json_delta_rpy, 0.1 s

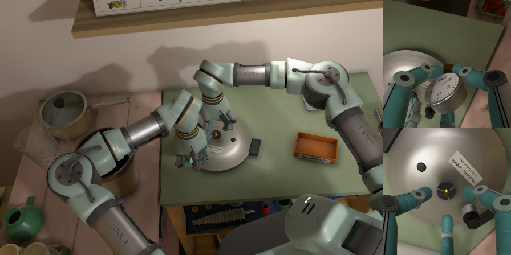R 564 9 86, 0 0 -100, 36 93 0, 47, tips 0 -32 147, 27 16 146, -27 16 147. L 459 115 121, -1 0 -100, -42 91 0, 15, tips 0 17 146, 12 -7 146, -13 -7 146. Base. Camera -18 187 962, 57 -10 -82, -31 -95 -10

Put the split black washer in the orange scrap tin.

{"right": {"position": {"x": -0.1, "y": 0.1, "z": -2.0}}, "left": {"grip": 0.00}}
